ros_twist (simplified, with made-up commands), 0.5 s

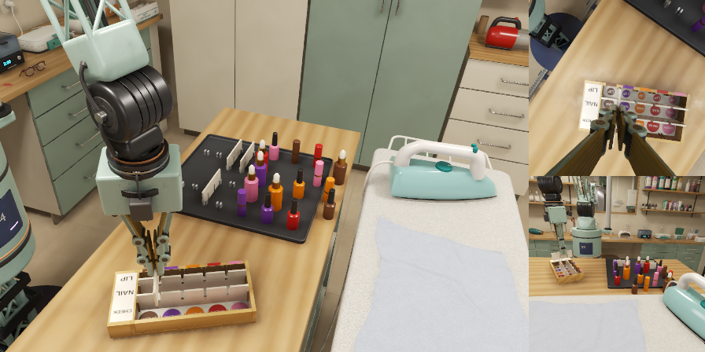R 616 -83 120, -4 7 -100, 89 45 -1, 2. Camera 956 -569 729, -22 78 -58, 95 30 4

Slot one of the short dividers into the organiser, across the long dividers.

twist: {linear: {x: 0.001, y: -0.003, z: -0.020}, angular: {x: 0.00, y: 0.00, z: 0.00}}
gripper: {position: 0.000}
